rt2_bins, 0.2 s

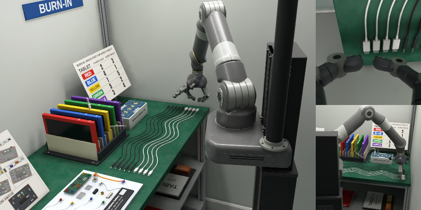R 257 -609 78, 5 -15 -99, 95 -30 10, 13, tips 0 -20 158, 30 125 157, 0 17 160, -30 125 157. Base. Camera 108 1139 854, 19 -89 -41, -98 -18 -6

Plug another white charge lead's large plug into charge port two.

0 124 124 117 126 129 139 233 128 128 128 128 128 128 128 128 128 128 128 128 128 128 128
